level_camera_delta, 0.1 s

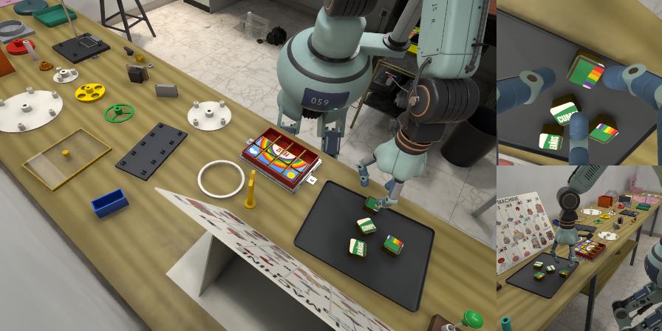R 319 533 375, 0 100 0, 80 0 -60, 45, tips 0 -31 146, 27 15 146, -27 15 147. Base. Camera 609, 3 78 63, 100 -4 0

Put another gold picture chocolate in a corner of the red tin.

R508514494500493500501t500500500i500499500m501500500 B500500500
